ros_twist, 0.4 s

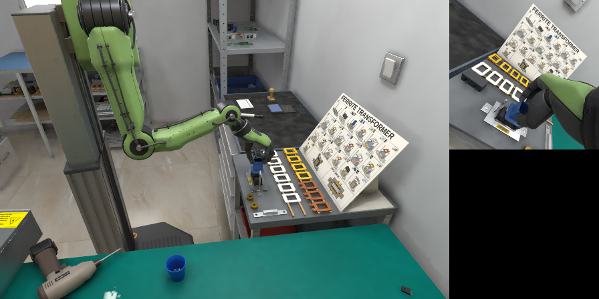R 482 -227 948, 1 -6 -100, 99 -14 1, 26, tips 15 26 124, 24 68 125, 7 68 125, -10 38 62. Base. Camera 159 -985 1519, 22 81 -54, 97 -26 -1

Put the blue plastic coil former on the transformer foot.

twist: {linear: {x: 0.001, y: 0.001, z: -0.016}, angular: {x: 0.00, y: 0.00, z: 0.01}}
gripper: {position: 0.012}
thumb: {thumb_x: 0.000, thumb_y: 0.000, thumb_z: 0.000}
index: {index_x: 0.000, index_y: 0.000, index_z: 0.000}
middle: {middle_x: 0.000, middle_y: 0.000, middle_z: 0.000}
ring: {ring_x: 0.000, ring_y: 0.000, ring_z: 0.000}
cmd_vel: {linear: {x: 0.000, y: 0.000}, angular: {z: 0.000}}
